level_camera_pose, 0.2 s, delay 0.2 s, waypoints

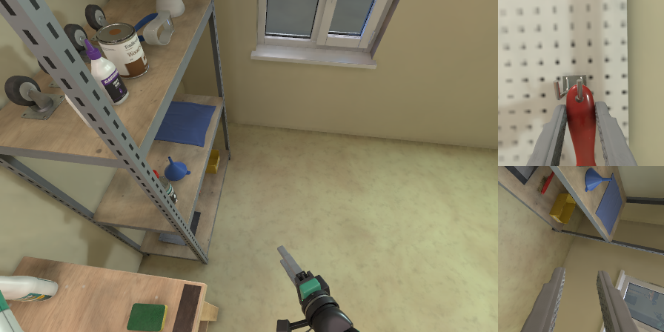R 89 639 139, -33 56 76, -22 -83 51, 34. L -658 304 101, -98 -17 11, 12 -5 99, 30. Base. Camera 1709, 0 84 55, 100 0 0
R522660285467556576478417551034 L336576275402483511512495599030 B500500500

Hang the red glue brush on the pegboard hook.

R522660285467557576478418552034 L333577276404476512513495599021
